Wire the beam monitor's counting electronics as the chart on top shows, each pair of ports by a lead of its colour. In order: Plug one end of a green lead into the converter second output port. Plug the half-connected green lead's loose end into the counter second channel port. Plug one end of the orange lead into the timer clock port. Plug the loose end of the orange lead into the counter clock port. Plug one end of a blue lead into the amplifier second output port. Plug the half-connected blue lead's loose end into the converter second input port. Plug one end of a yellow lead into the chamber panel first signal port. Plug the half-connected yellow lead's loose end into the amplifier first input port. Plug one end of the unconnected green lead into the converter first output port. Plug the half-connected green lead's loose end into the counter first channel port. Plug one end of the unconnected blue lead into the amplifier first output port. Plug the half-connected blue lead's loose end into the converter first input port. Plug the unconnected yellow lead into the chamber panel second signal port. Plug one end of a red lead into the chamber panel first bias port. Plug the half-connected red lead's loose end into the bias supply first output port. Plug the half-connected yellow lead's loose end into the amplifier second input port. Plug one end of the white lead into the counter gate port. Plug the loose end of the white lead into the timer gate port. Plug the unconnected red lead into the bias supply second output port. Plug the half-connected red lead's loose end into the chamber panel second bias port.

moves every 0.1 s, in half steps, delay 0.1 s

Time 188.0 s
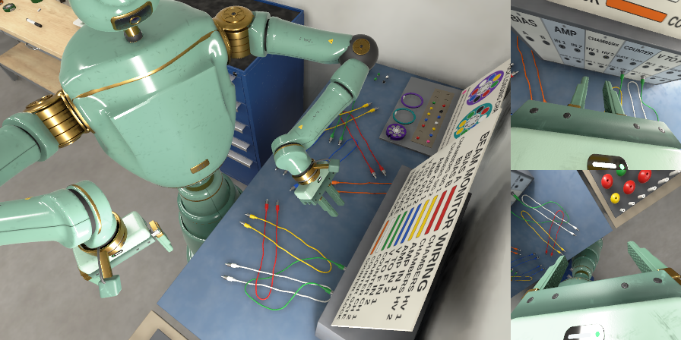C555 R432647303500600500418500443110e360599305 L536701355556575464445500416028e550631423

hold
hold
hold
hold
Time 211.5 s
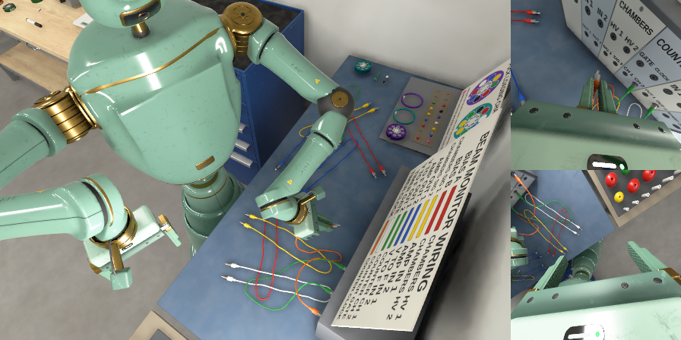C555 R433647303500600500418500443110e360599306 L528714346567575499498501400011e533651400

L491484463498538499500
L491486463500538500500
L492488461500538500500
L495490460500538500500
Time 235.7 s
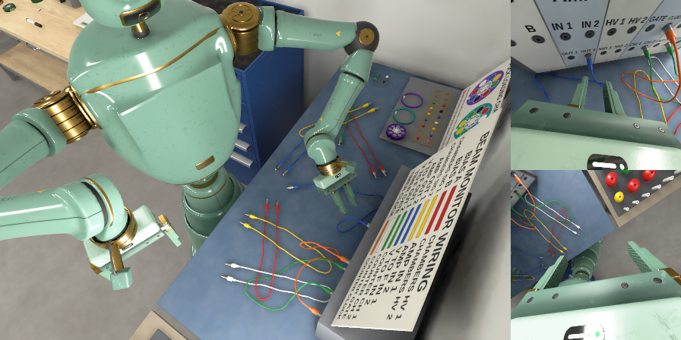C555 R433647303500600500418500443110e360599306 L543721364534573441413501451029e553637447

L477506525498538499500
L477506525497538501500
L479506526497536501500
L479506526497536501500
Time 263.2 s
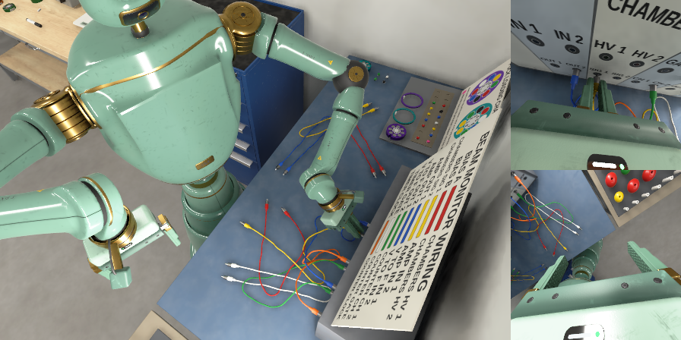C555 R433647304500600500418500443110e360599306 L551729347555575464445500417011e546651423

L519500489
L515500492
hold
hold
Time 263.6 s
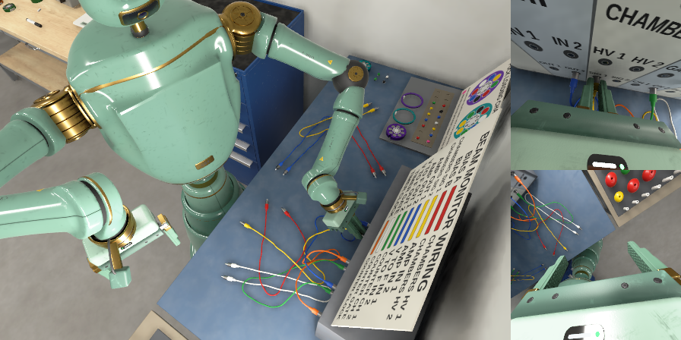C555 R432647304500600500418500443110e360599306 L552729346555575464445500417011e545651423

hold
hold
L506498496
L503498499497498496518
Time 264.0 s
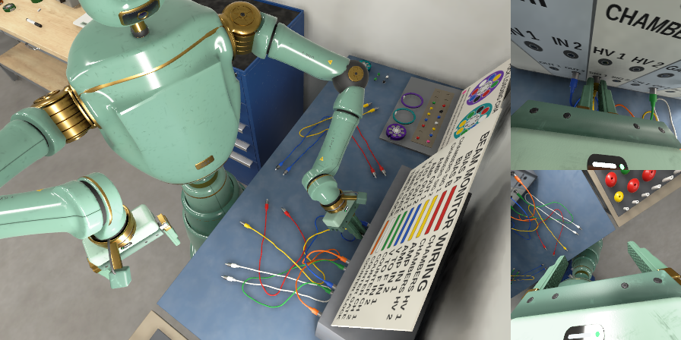C555 R433647304500600500418500443110e360599306 L552729346555575464445500417011e545651423

L500498500
hold
hold
L496496503
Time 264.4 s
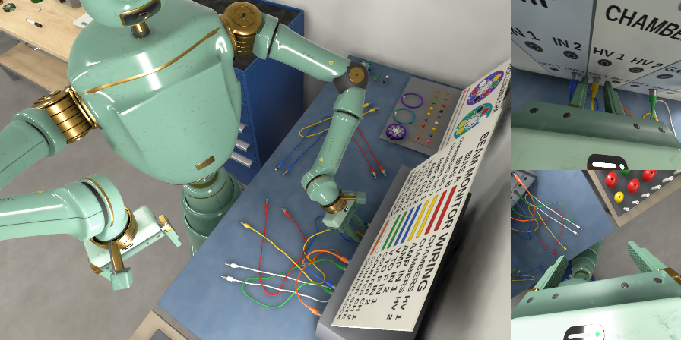C555 R433647303500600500418500443110e361599306 L552729346556574464446500416029e545652423

L487482509500494500500
L474464519500486500500
L464460521500476500500
L460464519500468500500e490502473
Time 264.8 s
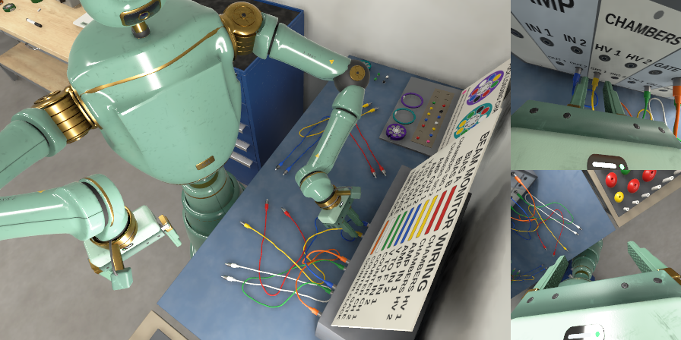C555 R433647303500600500418500443110e360599306 L547723349559574469454500411029e545651423

L460474514500464500500
L464484512500462500500
L464490510500460500500
L465492508501460498500
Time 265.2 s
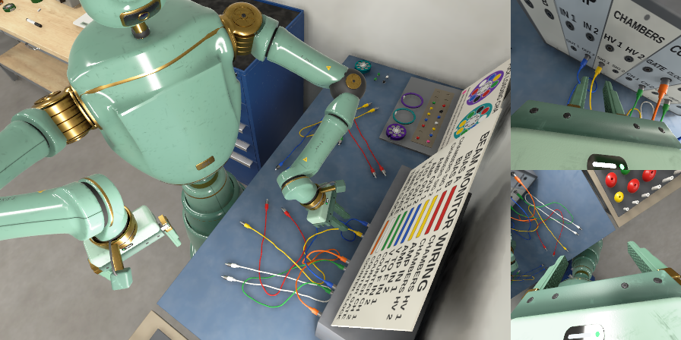C555 R433647303500600500418500443110e360599306 L539719352565575486480499402029e541654415

L466492506501460498500
L468494507501460498500e468504454
L468494507500462500500
L468494507500462500500
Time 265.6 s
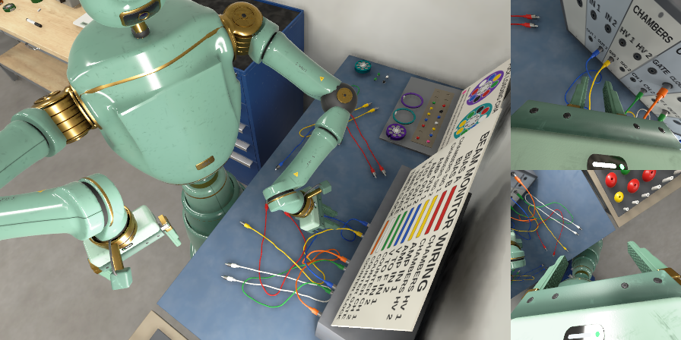C555 R433647303500600500418500443110e360599306 L531718353567574505508500400029e535656405

L468494507500462500500
L466494506501462498500
L467494504501460498500
L469494505500460500500
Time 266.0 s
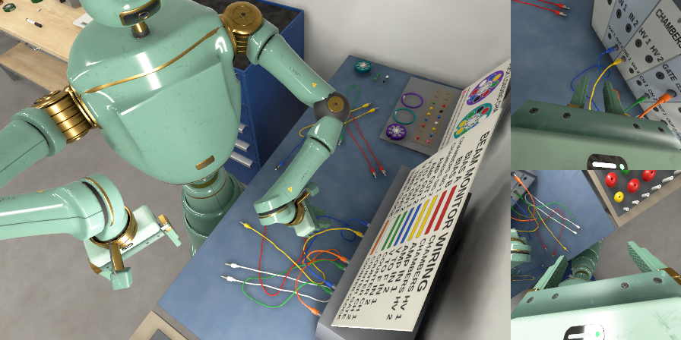C555 R433647303500600500418500443110e360599306 L524717354563574525536500407029e529653396

L468496507498462499500
L468498507498462499500
L468498507500462500500
L466500506500462500500
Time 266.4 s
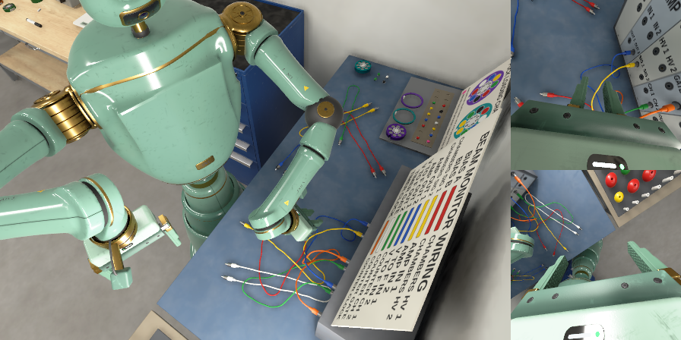C555 R433647303500600500418500443110e360599306 L518716355555574539559499419029e524649390

L466500506499462502500
L467502504499462502500
L467502504500462500500
L466502506500464500500
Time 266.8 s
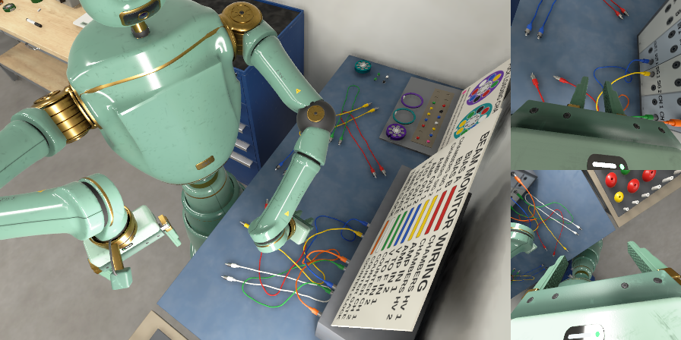C555 R433647303500600500418500443110e360599306 L511717356541574553579500439029e519647385

L467504504500464500500
L467506504500462500500
L467506504499462502500
L467506504497462501500
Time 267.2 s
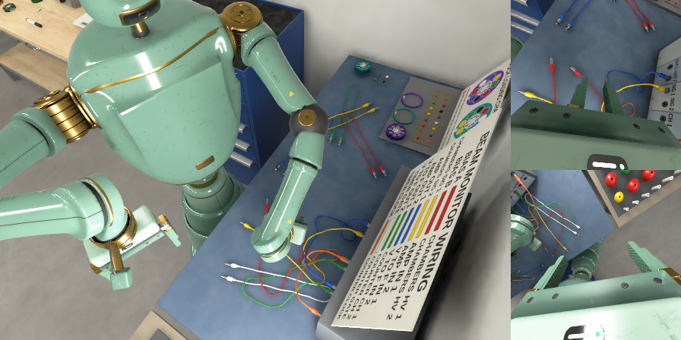C555 R433647303500600500418500443110e360599306 L502718357522573564594500467029e514646382

L466508506498462499500
L466510506500464500500
L467510504500464500500
L467510504499462502500
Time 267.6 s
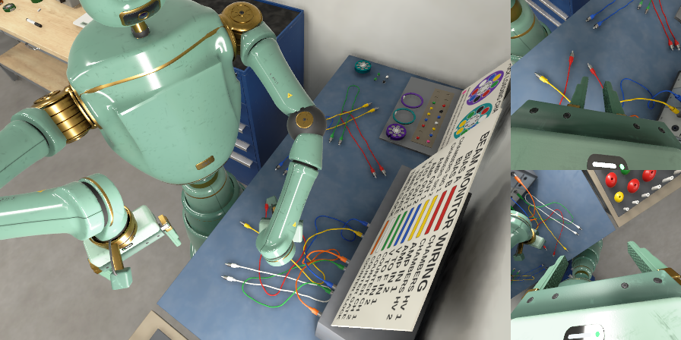C555 R433647303500600500418500443110e360599306 L495720358504573568600499495029e513647381

L468510503499462502500
L468512503500462500500
L467512504500462500500
L467512504499462502500
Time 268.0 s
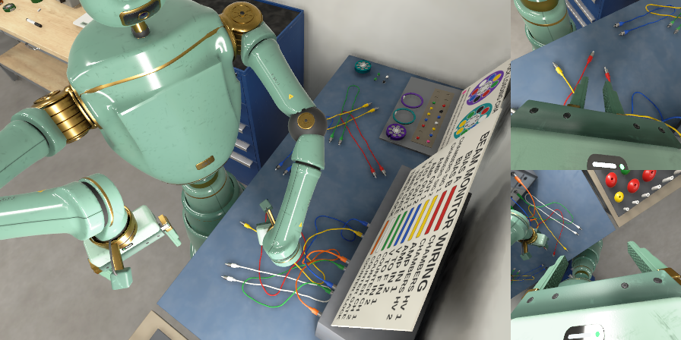C555 R433647303500600500418500443110e360599306 L488723358484573566597499524029e515650383

L467512504497464501500
L468514503500464500500
L466514502500462500500
L468514503499462502500
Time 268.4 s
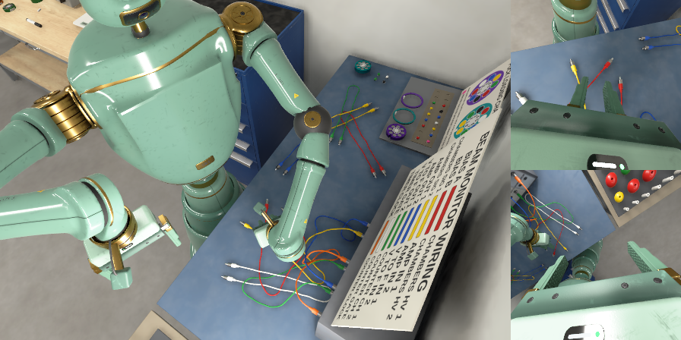C555 R433647303500600500418500443110e360599306 L481726359467573560587499550029e518652387

L468514503499462502500
L467516504499462502500
L467518504498462499500
L467522504498464499500
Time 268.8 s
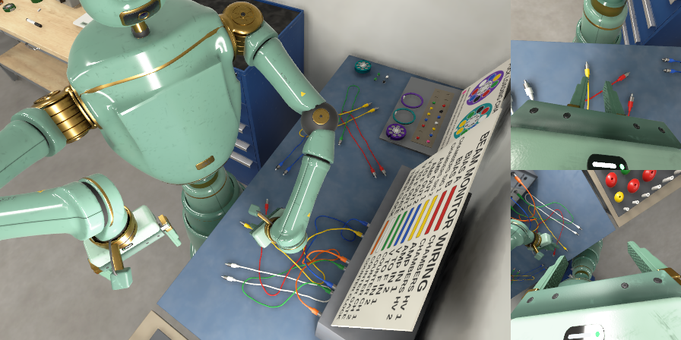C555 R433647303500600500418500443110e360599306 L474729359451573547569499572029e523655392

L471534506499470502500
L477542507499476502500
L486532507
L494514504500496500500
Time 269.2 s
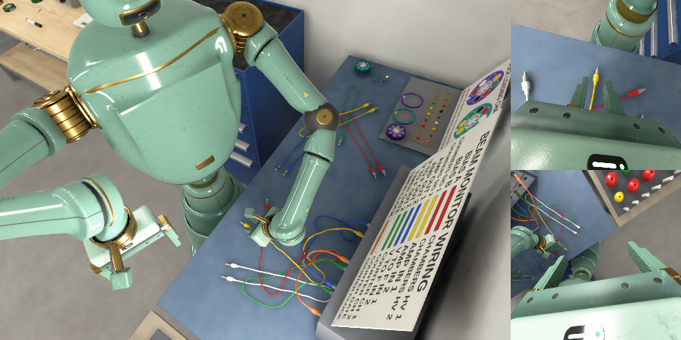C555 R433647303500600500418500443110e360599306 L468737360443573538556500583029e524660396

hold
hold
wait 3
L501498503
hold
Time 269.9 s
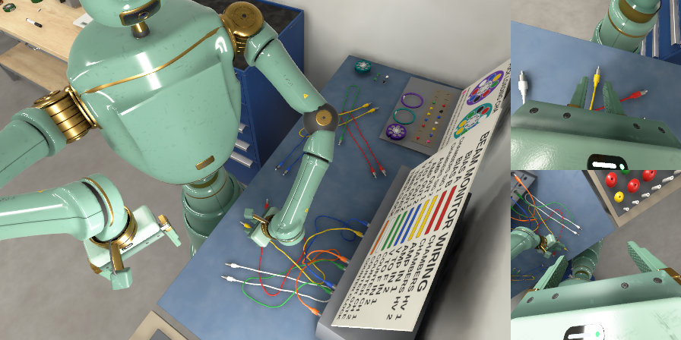C555 R433647303500600500418500443110e360599306 L468737361443573538555499583029e524661397

hold
hold
L497500501498498499500
L496504505
L495506506
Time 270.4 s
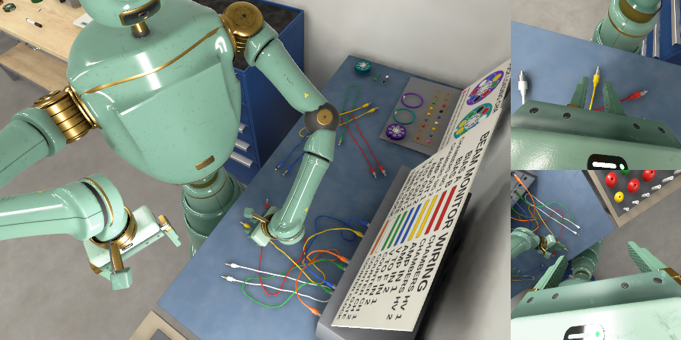C555 R433647303500600500418500443110e360599306 L468737361443573537554500584029e524661397

L492506507498498499500
L492506507
L495506506
L495506506
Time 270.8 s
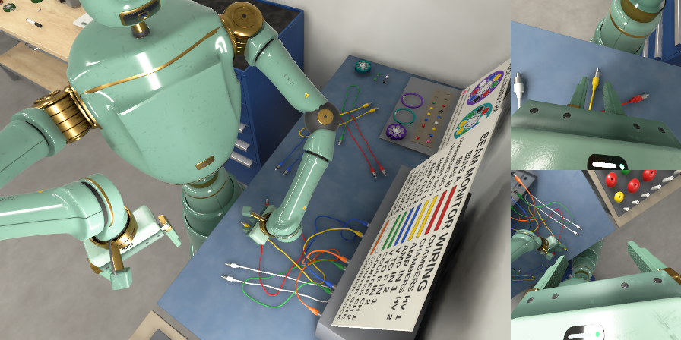C555 R433647303500600500418500443110e360599306 L467739362443574536554500584029e525661398

L493506506
L493506506498500499500
L493506506
L493506506
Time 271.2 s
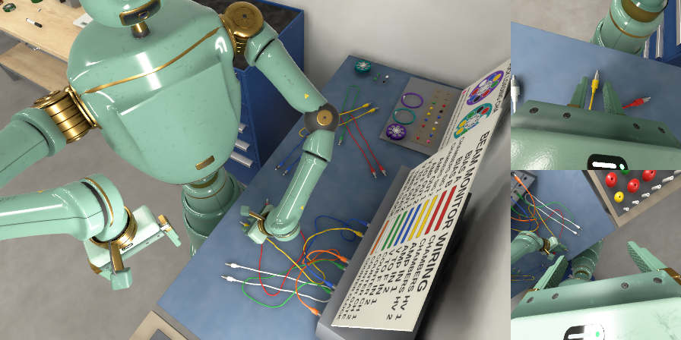C555 R433647303500600500418500443110e360599306 L465740363443574535554501584029e524662399

L493506506
L494506504
L494508504
L496508503
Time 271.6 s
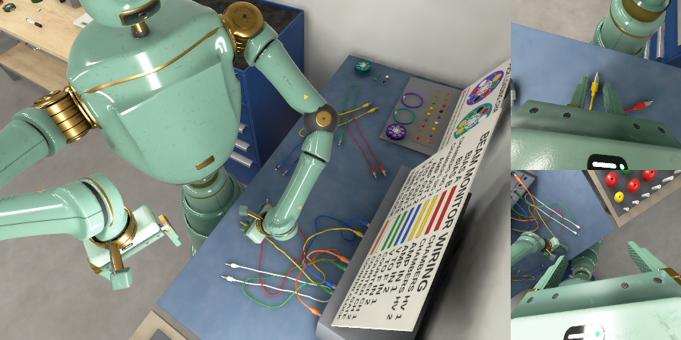C555 R433647303500600500418500443110e360599306 L464742364443574535554500584029e524663399

L499508502
L500500500
hold
hold
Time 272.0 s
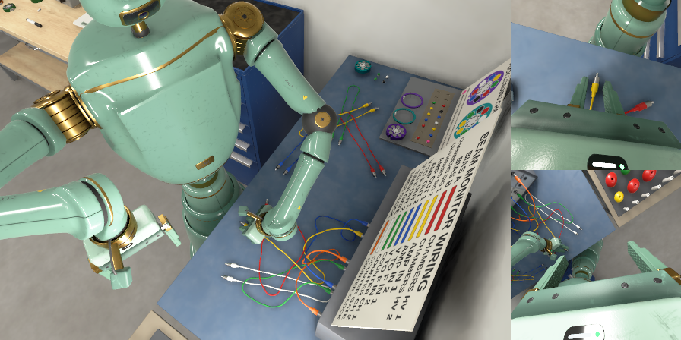C555 R433647303500600500418500443110e360599306 L464742364443574536554500584029e523664399

hold
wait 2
L500500500500500500472
hold
hold
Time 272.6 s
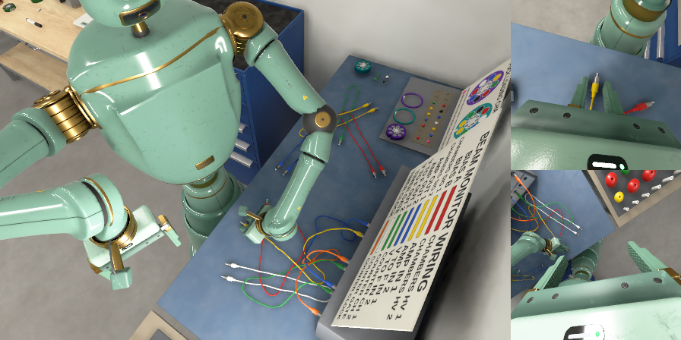C555 R433647303500600500418500443110e360599306 L464742364443574536554500584011e523664399

hold
hold
hold
hold
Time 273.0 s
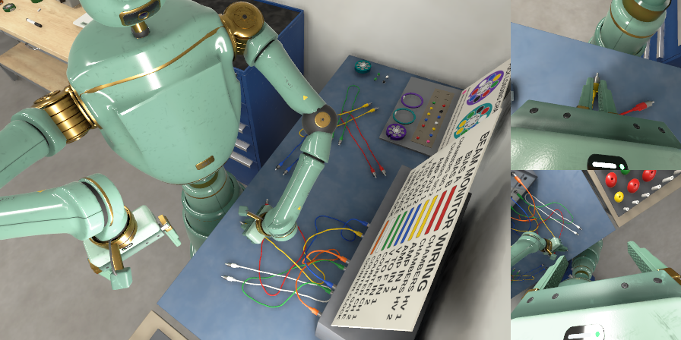C555 R433647303500600500418500443110e360599306 L464742364443574536554500584011e523664399

L501474503498506499500
L504452502498516499500
L514450502501526498500
L525458503503534499500
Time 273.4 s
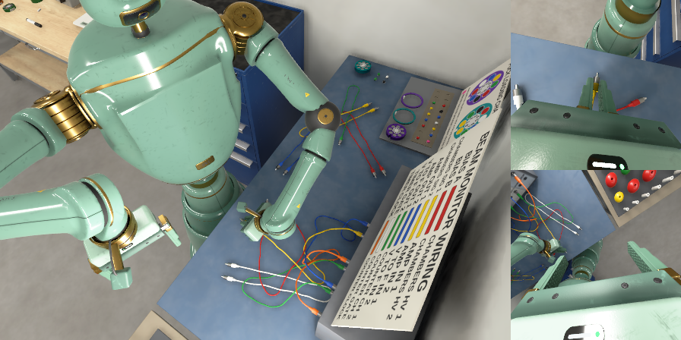C555 R433647303500600500418500443110e360599306 L465735364448575541563501578011e525659396

L531470504502538501500
L538478504502538501500
L539484505503538499500
L538486504501538498500
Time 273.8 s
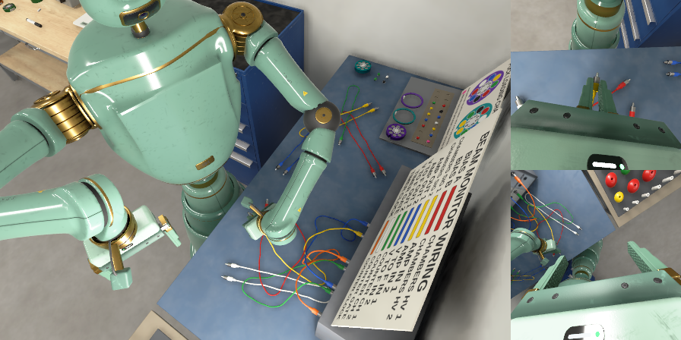C555 R433647303500600500418500443110e360599306 L473729365461575554582501557011e523655392

L539486505501538498500
L540486503501538498500
L540488503500538500500
L540488503500538500500
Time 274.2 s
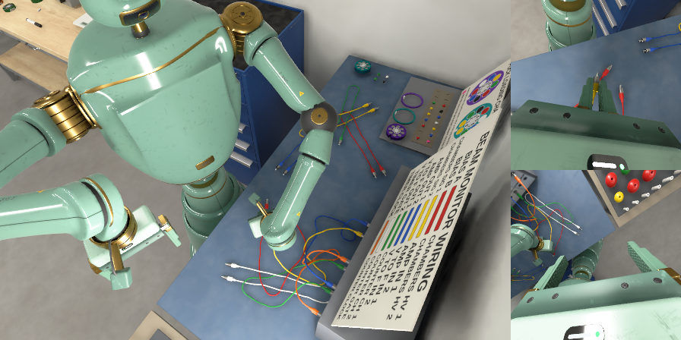C555 R433647303500600500418500443110e360599306 L482727366478575563595501532011e521652389

L540488503501538498500
L539488505503538499500
L538488504503538499500
L539488503500540500500
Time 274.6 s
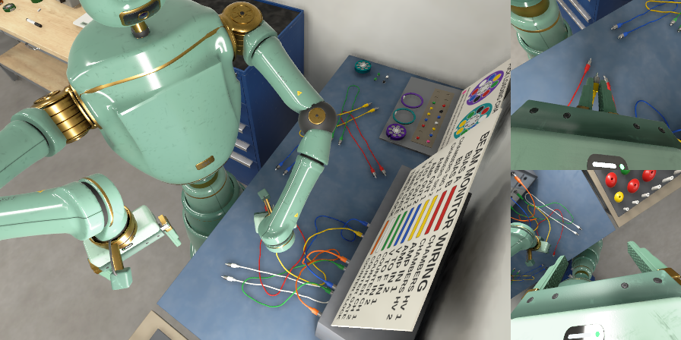C555 R433647303500600500418500443110e360599306 L490725367497575567600500504011e520649387

L540488503500538500500
L540488503501538498500
L539488503501538498500
L539488503500536500500
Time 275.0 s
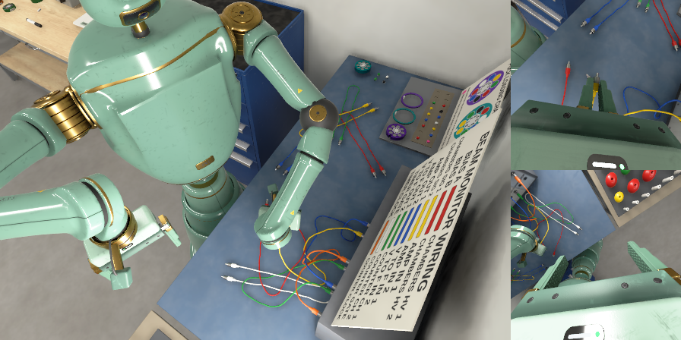C555 R433647303500600500418500443110e360599306 L499722368517575564597500474011e521647387

L540488503500536500500
L540488503501538498500
L539488503501538498500
L537488502502538501500
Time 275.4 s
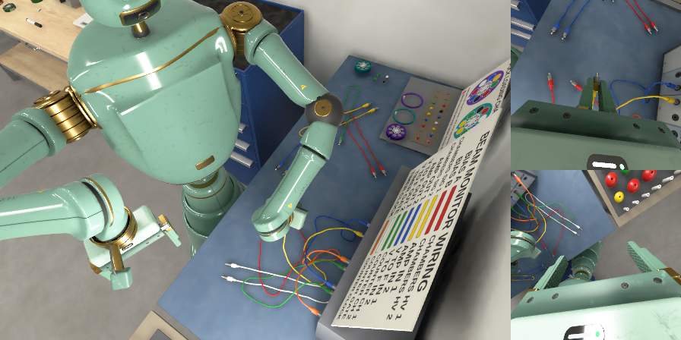C555 R433647303500600500418500443110e360599306 L508720368534575557586500448011e525645389

L537488502502538501500
L539488503500538500500
L539488503500536500500e526504525
L539488503501536498500
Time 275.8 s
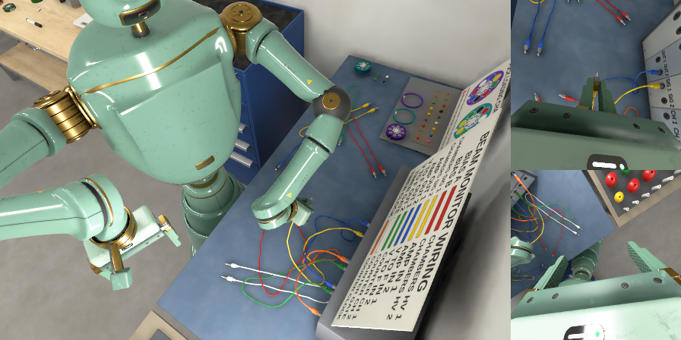C555 R433647303500600500418500443110e360599306 L515718368547575546570500428011e529644392

L539490503501538498500
L539490501500538500500
L537490502500538500500
L537488502500538500500
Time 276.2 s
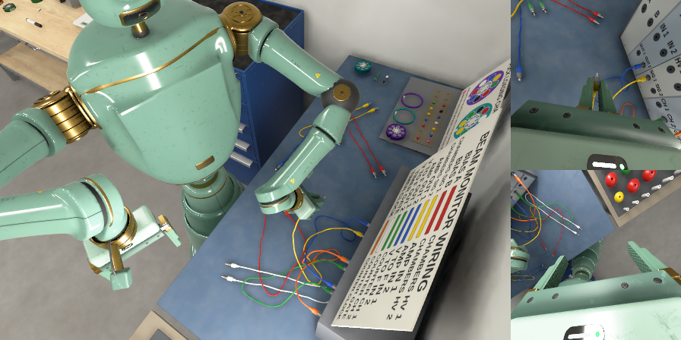C555 R433647303500600500418500443110e360599306 L525715369559575529544500410011e536645401

L537488502501538498500e528514549
L535490501501538498500
L535490501500538500500
L537490502500538500500
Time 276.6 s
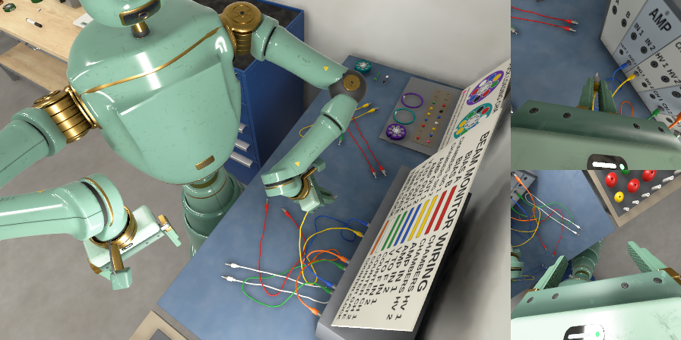C555 R433647303500600500418500443110e360599306 L533713369565575511516500401011e542647412

L537490502500538500500
L536490499500538500500
L536490499500538500500
L537490502500538500500
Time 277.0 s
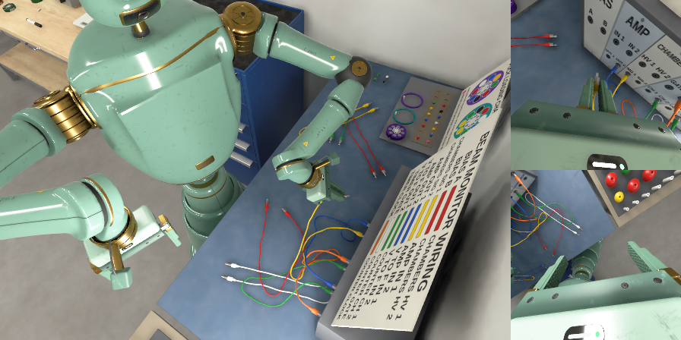C555 R433647303500600500418500443110e360599306 L540711369566575495492500400011e547648422

L537488502500540500500
L536490499500538500500
L538494498500538500500
L540502495499538502500
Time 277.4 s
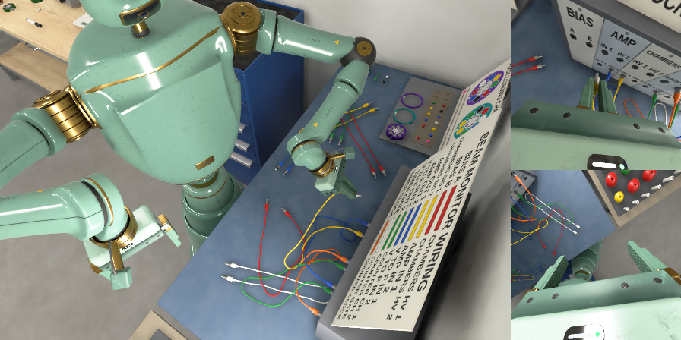C555 R433647303500600500418500443110e360599306 L549709369561575474461501408011e552643439

L540516490499532502500
L538526485500522500500
L523522489500512500500
L510512493
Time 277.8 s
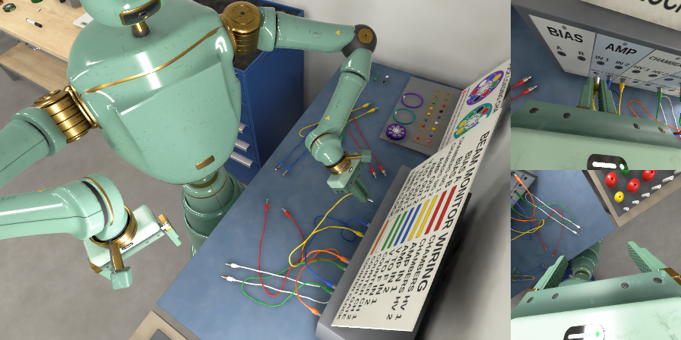C555 R433647303500600500418500443110e360599306 L557713366556575464445500416011e552641445

L503504499
L500502500500500500500
hold
hold
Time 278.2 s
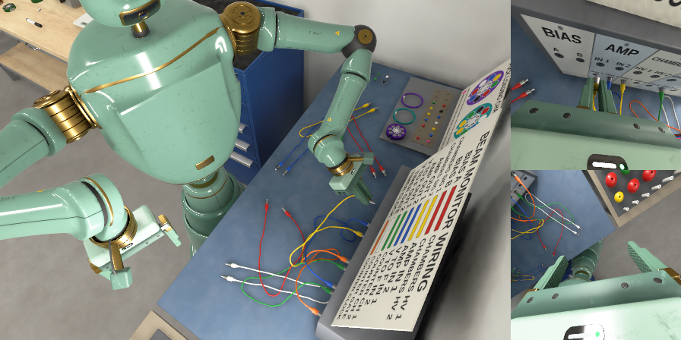C555 R433647303500600500418500443110e360599306 L557714366556575464445500417011e552641445

hold
L499498502
hold
hold
L508498493
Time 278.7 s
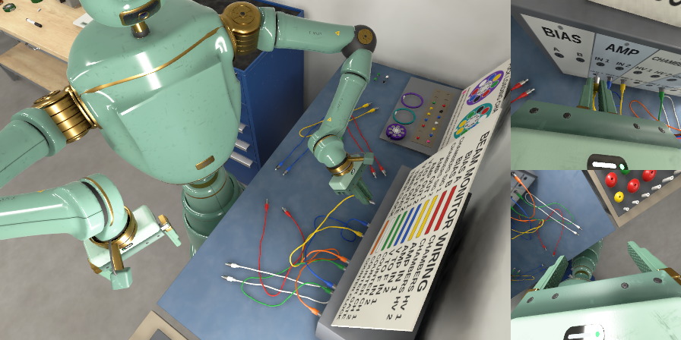C555 R433647303500600500418500443110e360599306 L557714366556575464445500417011e552641445

L517498483
L517498483
L513498491
L511498494
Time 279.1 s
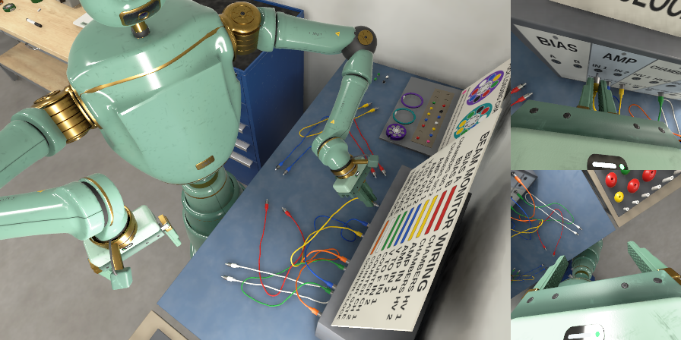C555 R433647303500600500418500443110e360599306 L560713363555575464445500416011e552641443

L514498493
L515498492
L518500491
L518500491
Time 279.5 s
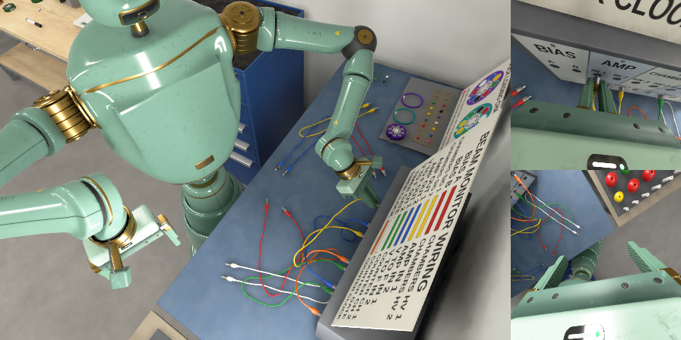C555 R433647304500600500418500443110e360599306 L561713362555576464445500417011e552641443

L515500492
hold
hold
hold
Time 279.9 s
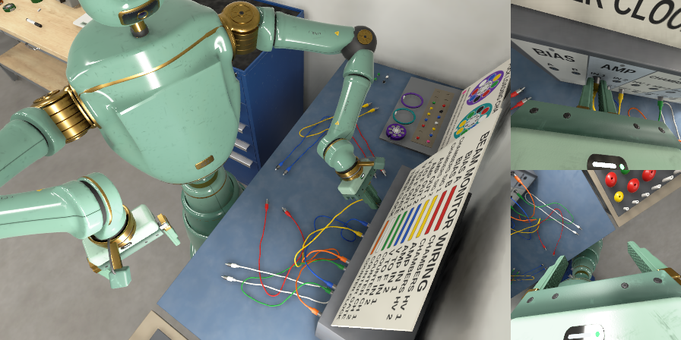C555 R432647304500600500418500443110e360599306 L562713362555576464445500417011e552641442

hold
hold
L506498496
L502498501497500496517
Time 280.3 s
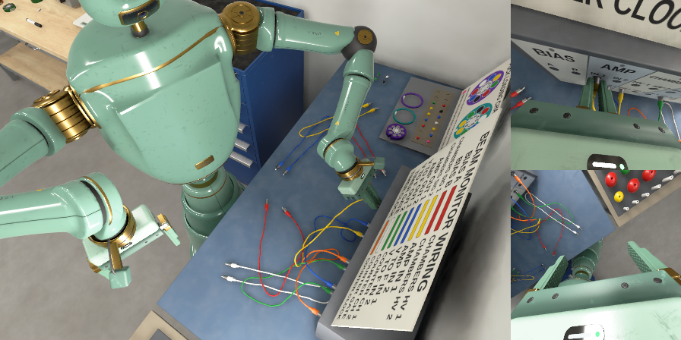C555 R432647304500600500418500443110e360599306 L562713362555576464445500417011e552641442

L500498500
hold
hold
L496496505
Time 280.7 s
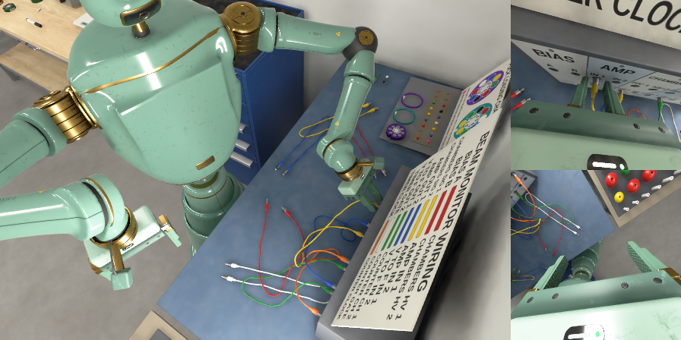C555 R433647303500600500418500443110e360599306 L562713361556575463445500417028e552641443

L486480511500504500500
L474464523500510500500
L468464545500520500500
L473476567500528500500
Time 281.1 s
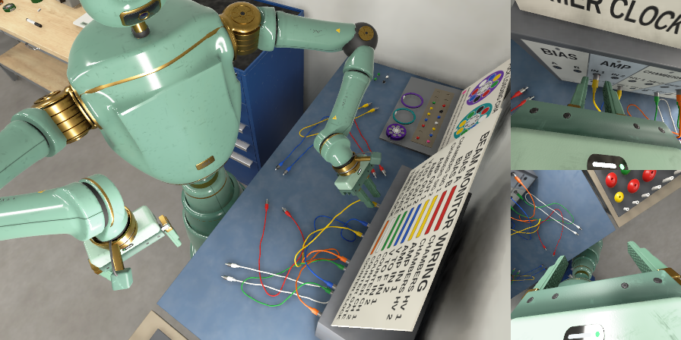C555 R433647303500600500418500443110e360599306 L558708365554575460440500420028e553638451

L483498583499534502500
L493518590499538502500
L497526591500540500500
L497526591500540500500
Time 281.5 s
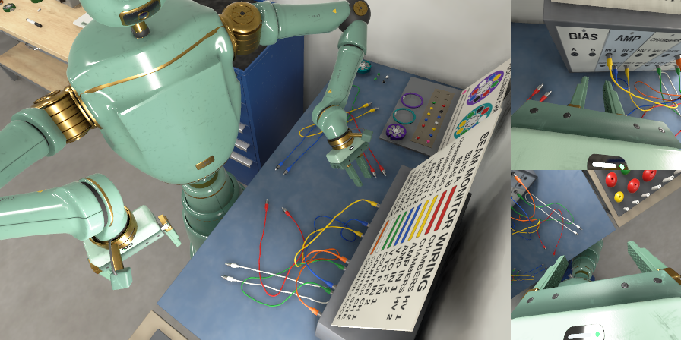C555 R433647303500600500418500443110e360599306 L555708380544574449424500435028e551634469

L496528593499540502500
L498528594499540502500
L499528592500540500500
L499528592500540500500
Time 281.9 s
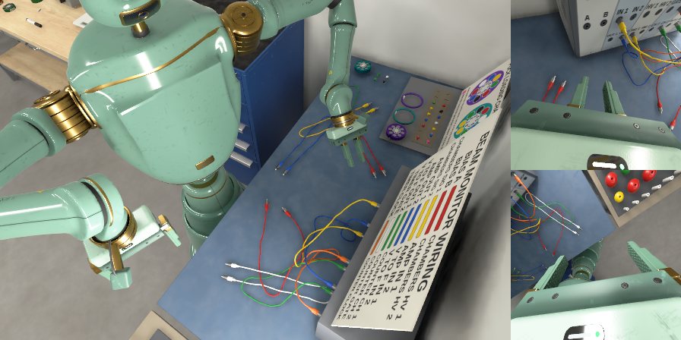C555 R433647304500600500418500443110e360599306 L555714402525574438407500463028e540625491

L499526592499540502500
L499526592499538502500
L497526591499538502500
L498526590499538502500e483504518
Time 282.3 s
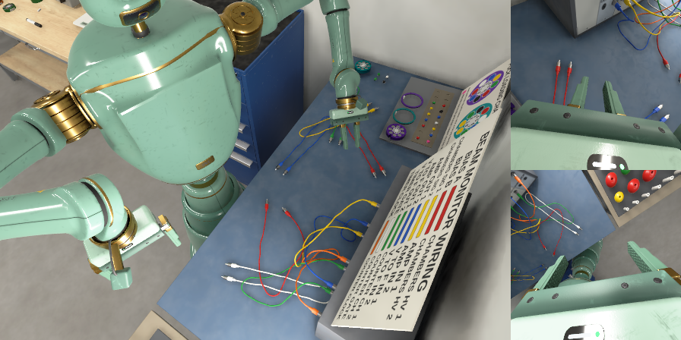C555 R433647303500600500418500443110e360599306 L554720422506574433400501491028e532624501

L499524588499538502500e495502506
L499524586501538503500e504502497
L498528585501540503500e518506484
L497532578499538502500e531510466
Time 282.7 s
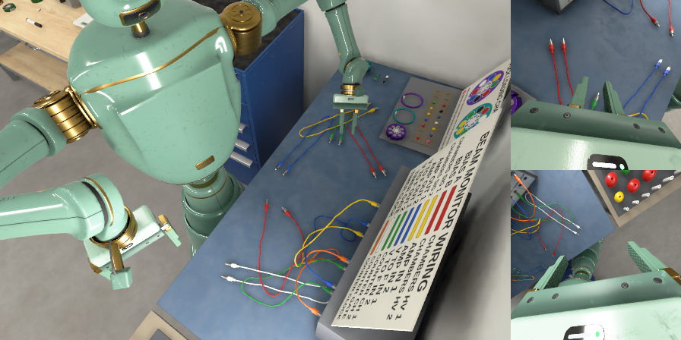C555 R433647303500600500418500443110e360599306 L554726441486574434402500520028e533625500

L497542549499530502500e545518446
L495548520500522500500e548526434
L495538502500512500500e535522450
L496518498500504500500
